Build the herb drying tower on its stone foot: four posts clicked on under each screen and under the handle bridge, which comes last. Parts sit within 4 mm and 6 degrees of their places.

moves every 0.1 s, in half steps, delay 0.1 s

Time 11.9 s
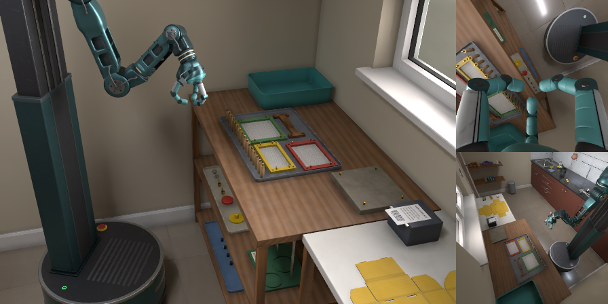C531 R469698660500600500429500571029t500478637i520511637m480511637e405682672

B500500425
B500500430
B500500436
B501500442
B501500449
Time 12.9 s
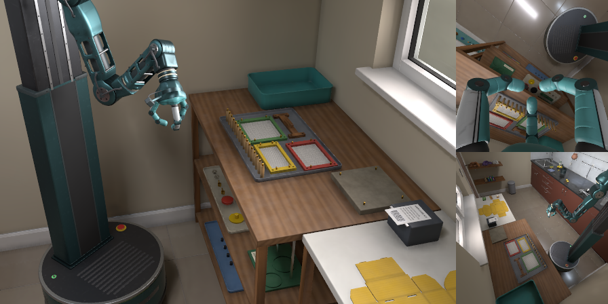C531 R455698621500600500462500593029t500478637i520511637m480511637e401682656

R501500502 B503500494
B509500489
B518500478
B527499466
B535499455
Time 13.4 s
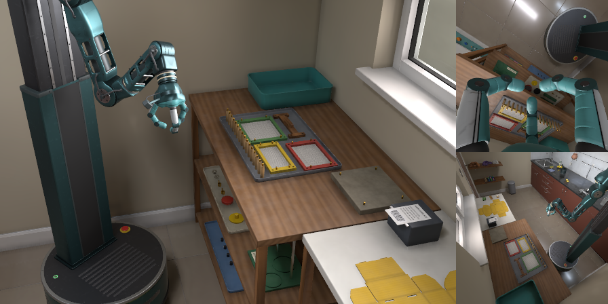C531 R456698615500600500467500594029t500478637i520511637m480511637e403682652

R505504492 B542498446
R501502494 B549497438
B555496431
B559496427
B562496423
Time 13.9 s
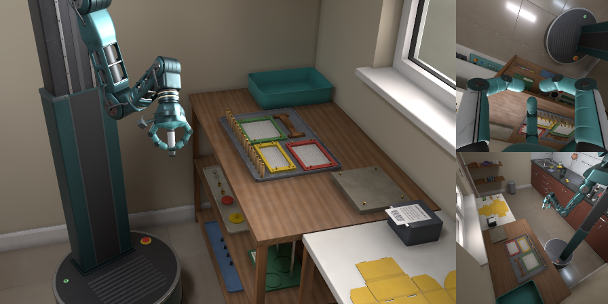C531 R459698579500600500488500599029t500478637i520511637m480511637e415682630

B564495420
R498500497 B564495419
B563495421
B561495424
B558496428
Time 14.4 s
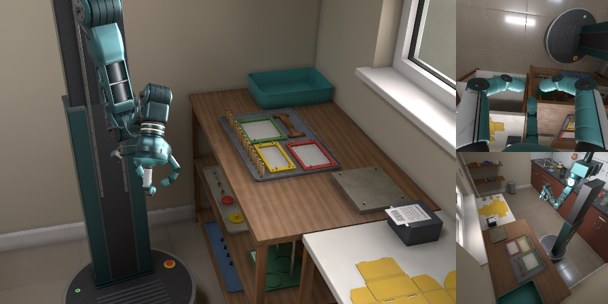C531 R451698532500600500518500598029t500478637i520511637m480511637e423682594

B553496435
B548497442
B541497450
R500498504 B533498460
B524498470
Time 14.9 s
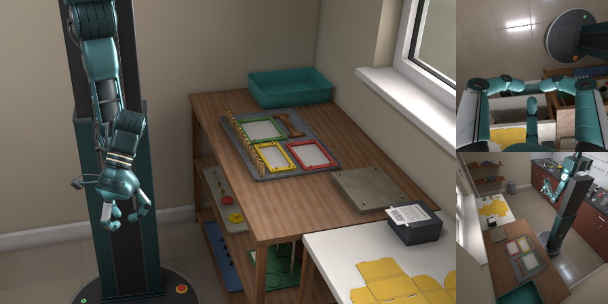C531 R435699498500600501540500592029t500478637i520511637m480511637e422682564

B516499482
B507499492
R503498505
hold
hold
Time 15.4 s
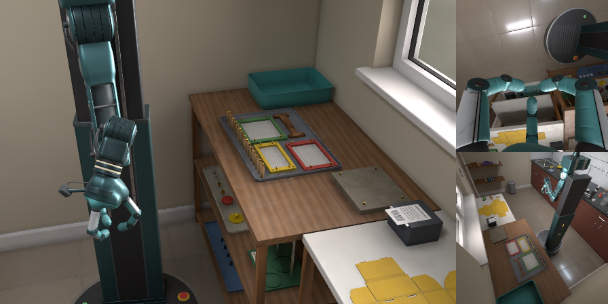C531 R432698492500600500543500590029t500478637i520511637m480511637e421682556

hold
hold
hold
hold
hold
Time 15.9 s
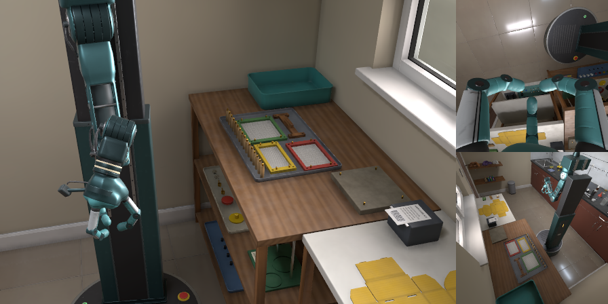C531 R432698492500600500544500590029t500478637i520511637m480511637e421682556

B500500500
B500500503
B501500508
B503500515
B504500523
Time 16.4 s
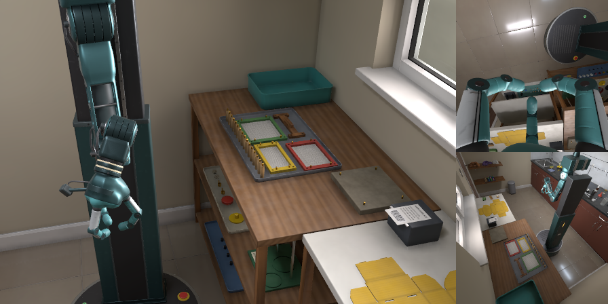C531 R433698492500600500543500590029t500478637i520511637m480511637e421682556

R502500499 B505500530
B506500536
B508500541
B509500547
B509500552
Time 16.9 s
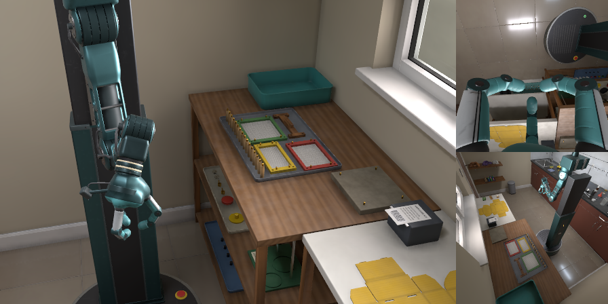C531 R446698493500600500532500595029t500478637i520511637m480511637e426682555

R502500499 B510501558
B511501563
R501500502 B512501568
B513501572
B514501576
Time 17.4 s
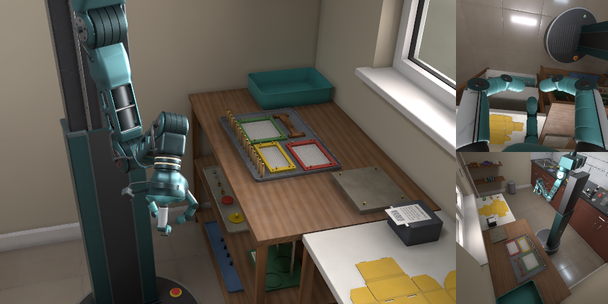C531 R469698497500600500510500599029t500478637i520511637m480511637e435682553

B515501580
B515501584
R501500502 B515501586
B515501588
B516502590
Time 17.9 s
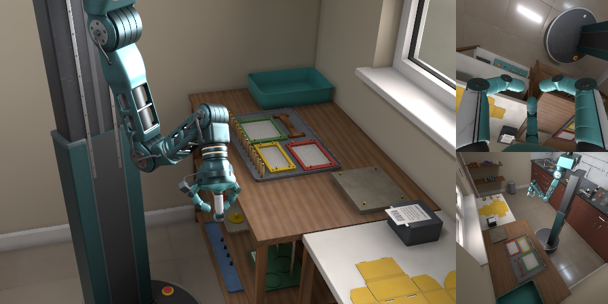C531 R496698510500600500481500598029t500478637i520511637m480511637e448682555

B516502592
B516502591
B516502590
B517502590
B517502589
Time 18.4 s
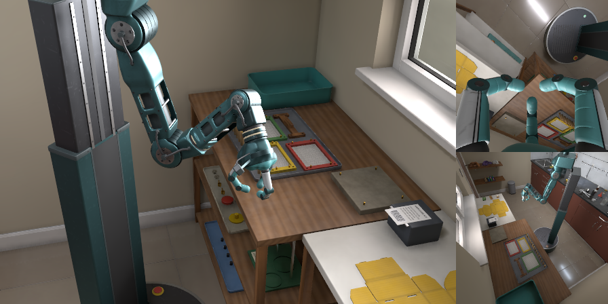C531 R521698534500600500451500587029t500478637i520511637m480511637e461682560

B516502587
B515501584
B514501582
B514501579
B514501576
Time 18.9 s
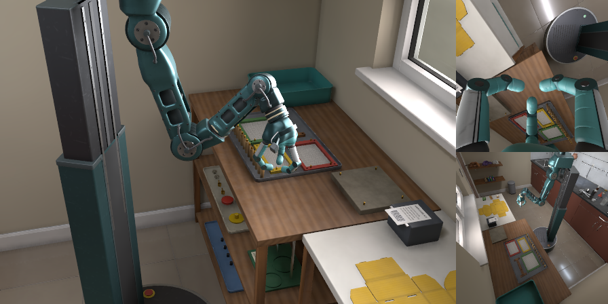C531 R537698563500600500427500568029t500478637i520511637m480511637e472682570

B513501572
B512501568
B512501563
B511501558
B510501553
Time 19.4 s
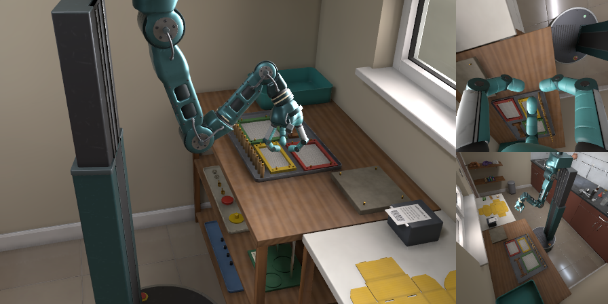C531 R542698589500600500412500547029t500478637i520511637m480511637e478682580

B508501547
B507501541
R501500497 B506501536
B506501530
B505501523
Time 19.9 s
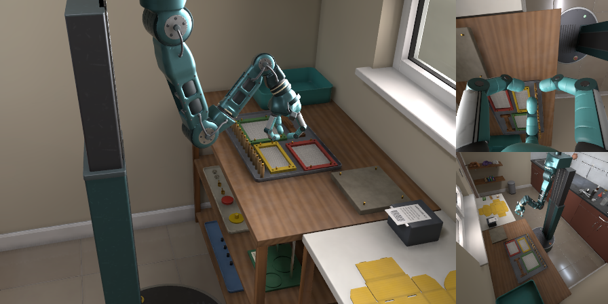C531 R543698605500600500406500533029t500478637i520511637m480511637e480682587

B503501517
B502501511
hold
hold
hold
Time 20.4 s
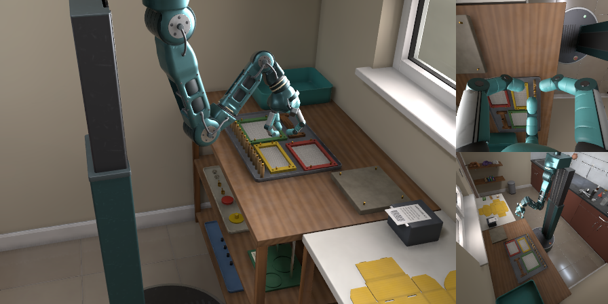C531 R542698610500600500404500528029t500478637i520511637m480511637e481682589

R495522515500492500500 B500500500
R489544532500484500500
R482562544500474500500
R481568549500468500500
R479568550500462500500
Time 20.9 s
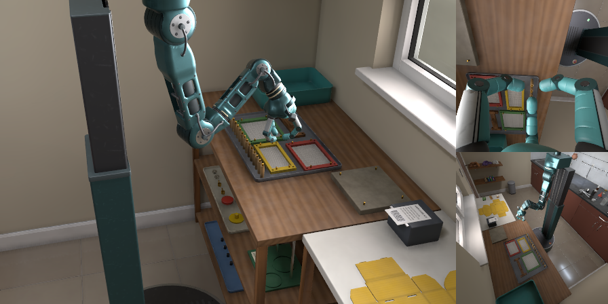C531 R540708617500600499401500515029t500478637i520511637m480511637e477683588

R483564548502460499500
R483564545502460499500
R482564544502462499500
R482566546502462499500
R483568548503462501500
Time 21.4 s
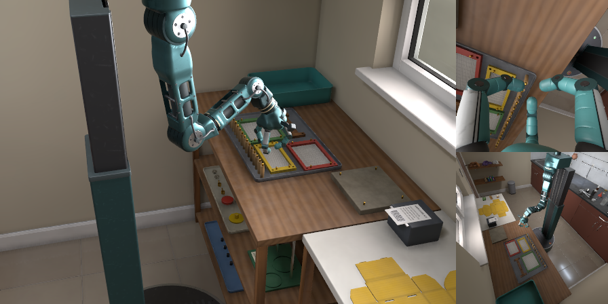C531 R535725630500600499402500480029t500478637i520511637m480511637e470684584

R483570548501466502500
R483570545500472500500
R487562532502482499500
R493548519502490499500
R498526508
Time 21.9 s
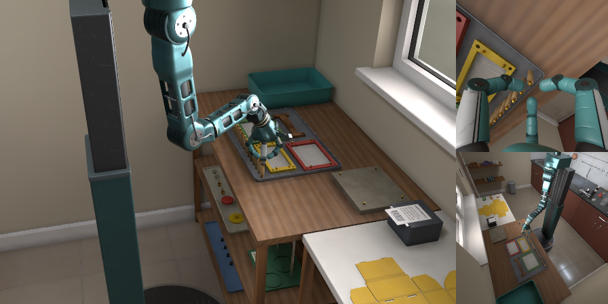C531 R531743640500600499410500456029t500478637i520511637m480511637e470684585

hold
hold
hold
R500520500t500503500i497499500m503499500
R500538500t500505500i496497500m504497500
R500540500
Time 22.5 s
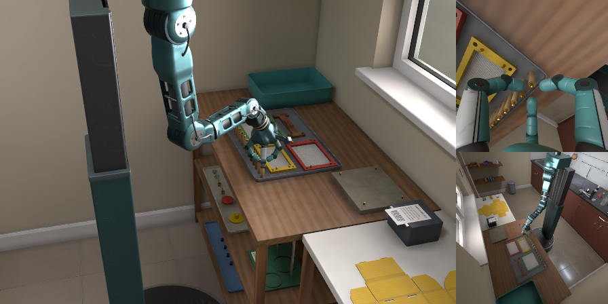C531 R531746641500600500411500455028t500478637i519511637m481511637e470684586

R500532500t500504500i495497500m505497500
R500518500t500504500i495497500m505497500
hold
R500500500t500504500i495497500m505497500
R499498498t500504500i495497500m505497500
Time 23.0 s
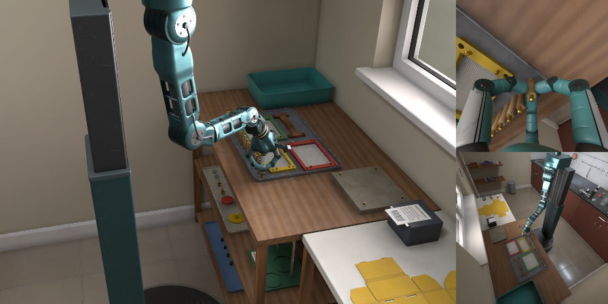C531 R531753641500600499411500455013t500485637i512507637m487507637e471684586

R499488498t500503497i495497496m505497496
R500478500t500510491i485492486m515492486
R501482502t500517485i478487476m522487476
Rt500518485i476486475m524486475
hold
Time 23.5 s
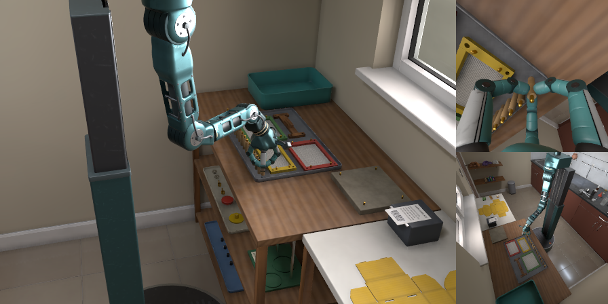C531 R531750641500600500411500455009t500487635i511506636m489506636e470684586

hold
R517474490500504500500
R538450477500508500500
R562440467500512500500
R574444459500516500500
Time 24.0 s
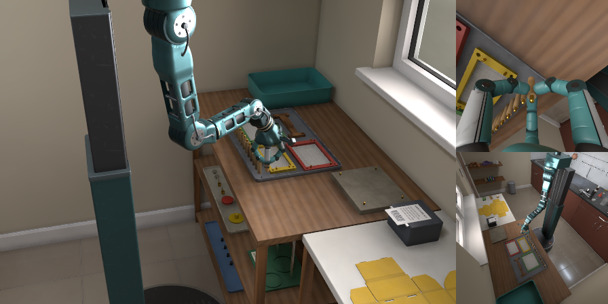C531 R536744638500600500409500459008t500487635i511506636m489506636e471684586

R579446456500522500500
R579448456500524500500
R581448455498526501500
R579446454497528499500
R579446456499530498500
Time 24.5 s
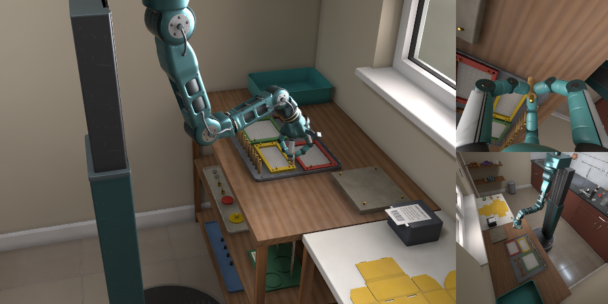C531 R557729626500600500402500478008t500487635i511506636m489506636e482682590

R579448456500530500500
R581448455500530500500
R579448454499530498500
R579446456499530498500
R579446456498528501500
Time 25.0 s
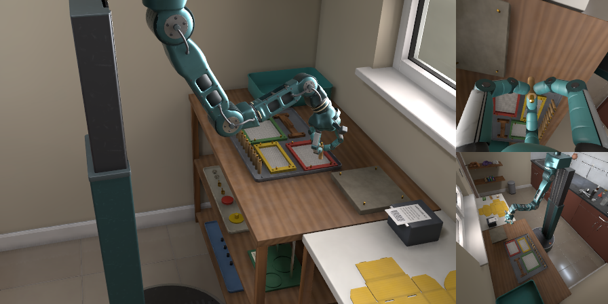C531 R578715614500600500400500506008t500487635i511506636m489506636e499676592

R579446456500528500500
R579448456499528498500
R579448456499524498500
R577448457500522500500
R569452460500518500500
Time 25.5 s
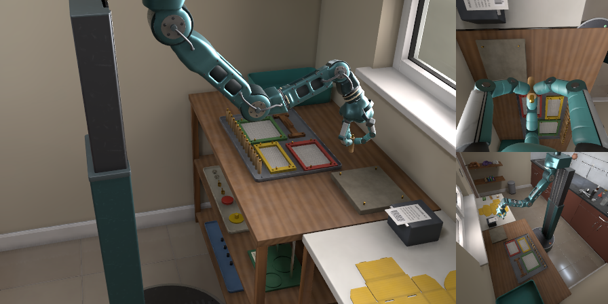C531 R599702602500600500405500530008t500487635i511506636m489506636e518663593

R559460466499514498500
R547468473499510498500t500517487m524486475
R533476482499506498500
R517486490
hold
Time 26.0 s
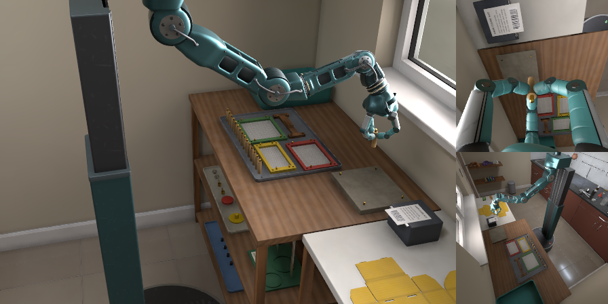C531 R612693595500600500408500540008t500487635i511506636m489506636e532650591

hold
hold
R501500502
hold
R500506500
R500516500e500514500
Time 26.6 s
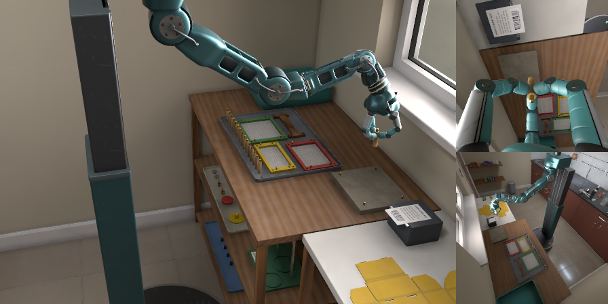C531 R612693595500600500408500539008t500487635i511506636m489506636e532649591

R500528500e502528499
R500536500e503538501
R500546500e500542500
R500552500e498544501
R498548501e500542500
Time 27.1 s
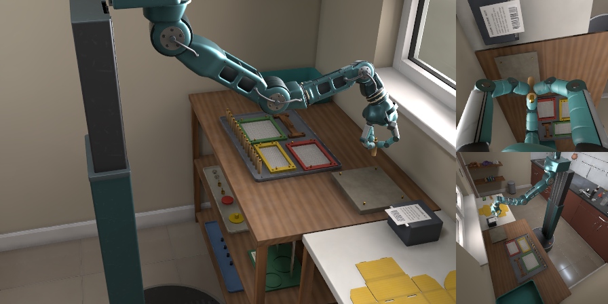C531 R612702595500600500408500539008t500487635i511506636m489506636e532656591

R500542500e500540500
R500536500e500538500
R500536500e502538499
R500538500e500540500
R500540500e500540500
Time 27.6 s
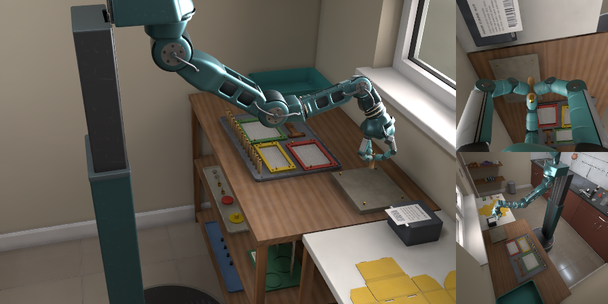C531 R612713595500600500408500539008t500487635i511506636m489506636e532667591

R500538500e500540500
R500540500e500540500
R500538500e500540500
R500540500e500540500
R500538500e502540499
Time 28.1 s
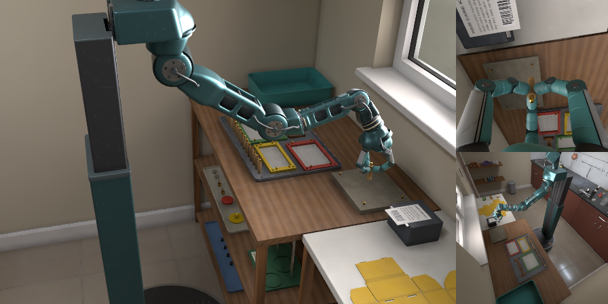C531 R612724595500600500408500539008t500487635i511506636m489506636e532678591

R500540500e500540500
R500540500e500540500
R500538500e500540500
R500540500e500540500
R500538500e500540500
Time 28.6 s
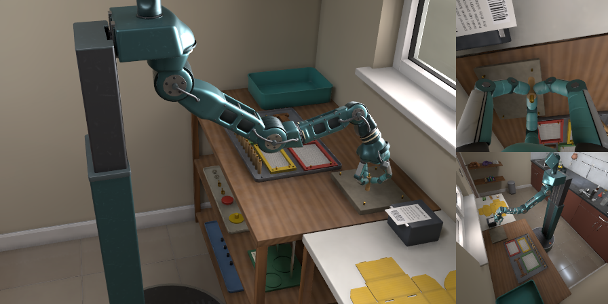C531 R612734595500600500408500539008t500487635i511506636m489506636e532688591

R500538500e500540500
R500532500e503540501
R500522500i476486474m524486473e503532501
R498512501e503518501
hold
